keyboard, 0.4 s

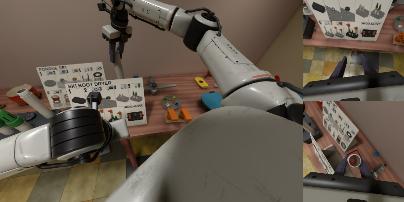R -197 231 565, -35 90 24, 56 0 83, 41. L -147 374 176, -16 91 39, 93 0 37, 54. Base. Head -42 45. Camera 546, 0 71 71, 100 0 0

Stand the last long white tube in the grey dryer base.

R> a1 s1 x14 L> a1 B 59 5 10.6
